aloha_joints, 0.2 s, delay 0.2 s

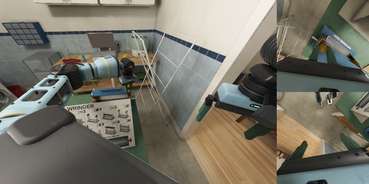R joints 102 29 -62 116 -76 115 -90, 346 -115 1193, 0 0 -100, 0 100 0, 110. L joints 98 44 -94 71 -90 85 -95, 560 353 996, 0 2 -100, -85 53 1, 25. Torso joints 505. Base. Head 27 40. Camera 105 39 1440, 68 35 -64, 45 -89 0
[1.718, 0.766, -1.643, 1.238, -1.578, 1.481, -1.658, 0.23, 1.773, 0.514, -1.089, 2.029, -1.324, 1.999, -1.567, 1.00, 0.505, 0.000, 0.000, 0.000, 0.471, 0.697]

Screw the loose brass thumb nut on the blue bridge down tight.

[1.708, 0.761, -1.624, 1.234, -1.583, 1.489, -2.507, 0.16, 1.773, 0.515, -1.089, 2.030, -1.324, 1.999, -1.568, 1.00, 0.505, 0.000, 0.000, 0.000, 0.471, 0.697]
